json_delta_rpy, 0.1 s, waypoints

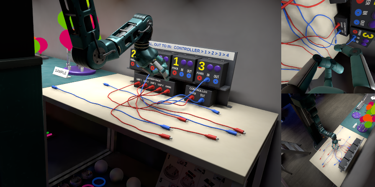R 513 -98 139, 49 -50 -72, 25 -71 66, 40, tips 0 30 107, 24 14 152, -23 13 152. Base. Camera -373 -567 367, 80 52 -29, 56 -82 8

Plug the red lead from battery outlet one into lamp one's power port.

{"arm": {"position": {"x": -21.8, "y": -47.8, "z": -11.4}, "rotation": {"roll": 1.4, "pitch": 5.5, "yaw": -15.7}, "thumb": {"thumb_x": 0.0, "thumb_y": -0.4, "thumb_z": -1.0}, "index": {"index_x": 0.2, "index_y": -0.1, "index_z": -0.1}, "middle": {"middle_x": 0.7, "middle_y": -0.7, "middle_z": 0.2}}}
